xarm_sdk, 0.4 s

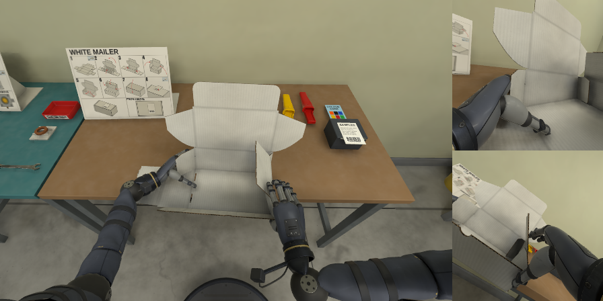R 375 -133 910, 72 9 -69, 69 7 72, 96, tips 15 -12 123, 20 102 125, 4 107 125, -13 107 122, -28 103 103. L 545 117 829, 11 -88 -47, -89 12 -43, 96, tips 30 13 123, 20 -108 123, 4 -106 125, -12 -107 122, -28 -105 102. Base. Head 0 52. Camera 123 -1 1481, 62 0 -79, 0 -100 0
right.set_servo_cartesian([375.3, -132.9, 909.9, 133.7, -0.6, 96.2])
right.set_gripper_position(850)
right.move_thumb(14.9, -11.8, 123.1)
right.move_index(20.0, 102.3, 124.8)
right.move_middle(4.4, 106.6, 125.2)
right.move_ring(-12.5, 106.9, 121.7)
right.move_little(-27.9, 103.3, 102.8)
left.set_servo_cartesian([545.2, 116.5, 828.6, -137.3, -50.3, -133.1])
left.set_gripper_position(850)
left.move_thumb(29.8, 12.9, 122.7)
left.move_index(20.2, -107.7, 123.3)
left.move_middle(3.9, -106.4, 125.3)
left.move_ring(-12.3, -106.9, 121.7)
left.move_little(-28.1, -104.6, 102.1)
base.move(0.0, 0.0, 0.0)
head.move(0.0, 52.0)

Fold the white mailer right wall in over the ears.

right.set_servo_cartesian([404.5, -118.9, 928.9, 134.5, -0.5, 109.8])
right.set_gripper_position(780)
right.move_thumb(14.8, -11.8, 123.2)
right.move_index(21.9, 96.5, 126.4)
right.move_middle(4.1, 106.5, 125.2)
right.move_ring(-12.6, 107.1, 122.0)
right.move_little(-28.0, 104.4, 102.6)
left.set_servo_cartesian([540.6, 116.8, 824.4, -127.0, -41.3, -140.9])
left.set_gripper_position(848)
left.move_thumb(-4.1, 20.5, 115.8)
left.move_index(22.0, -110.5, 121.4)
left.move_middle(4.0, -106.6, 125.4)
left.move_ring(-12.4, -107.3, 121.1)
left.move_little(-28.2, -104.9, 102.4)
base.move(-0.1, 0.0, 0.0)
head.move(0.2, 51.8)
